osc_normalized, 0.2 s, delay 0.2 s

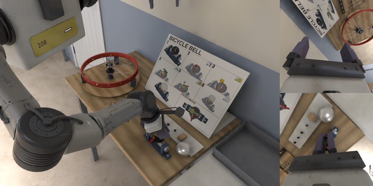R 522 1 918, 42 21 -88, 45 -89 0, 11. L 334 377 1239, 15 -7 -99, -92 -37 -12, 94. Base. Camera 695 -476 1539, -38 66 -65, 87 49 -1

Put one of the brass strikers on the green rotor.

[0.002, -0.004, -0.023, 0.000, 0.000, 0.000, 0.82, 0.000, 0.000, 0.000, 0.000, 0.000, 0.000, -1.00, 0.000, 0.000, 0.000]
